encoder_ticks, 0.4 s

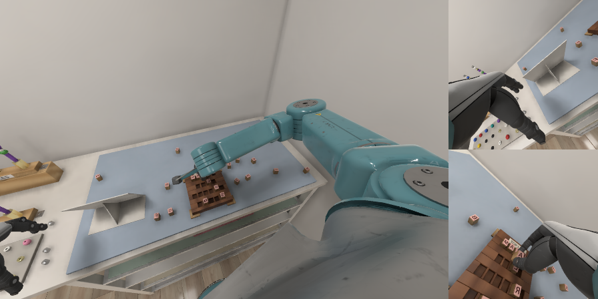R joints 78 43 -95 124 33 -92 103, 450 -173 82, 0 0 -100, 95 -32 0, 5, tips 15 32 124, 16 59 126, 7 45 62. L joints -37 122 25 134 48 -42 80, 427 256 161, 0 0 -100, -98 20 0, 96, tips 15 12 123, 21 -106 124, 4 -106 125. Torso joints 334. Base. Head -35 45. Camera 125 -46 553, 58 -41 -71, -57 -82 0
2941,2536,966,3462,2428,1005,3224,5,15,32,124,16,59,126,7,45,62,1627,3440,2336,3578,2596,1567,2961,96,15,12,123,21,-106,124,4,-106,125,334,0,0,2048,1650,2560

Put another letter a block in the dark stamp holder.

2933,2539,956,3475,2408,1028,3201,0,16,47,119,18,44,120,7,45,63,1627,3440,2336,3578,2595,1567,2961,96,15,12,123,21,-106,124,4,-106,125,334,0,0,2048,1651,2560
